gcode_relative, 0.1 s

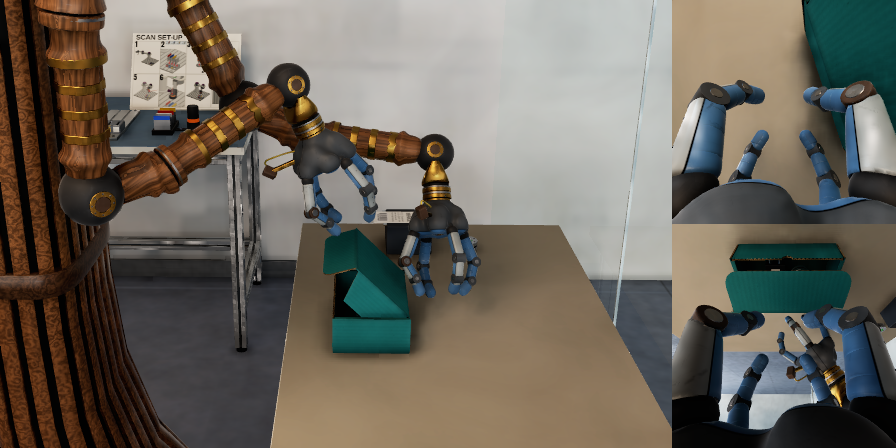R 503 4 1051, 42 0 -91, 64 71 30, 79, tips 0 -49 179, 49 0 178, 0 49 179, -48 0 179. L 690 39 877, 5 -49 -87, -92 -36 15, 78, tips 0 49 179, 49 0 179, 0 -48 179, -49 0 179. Base. Camera 518 -1684 1702, -3 93 -37, 100 3 0

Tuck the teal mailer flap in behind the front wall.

T1 G91 G1 X-3.9 Y-0.3 Z-12.0 A0.0 B0.0 C0.0 S78.7
T2 G91 G1 X-4.1 Y-1.2 Z-1.9 A0.0 B0.0 C0.0 S78.2
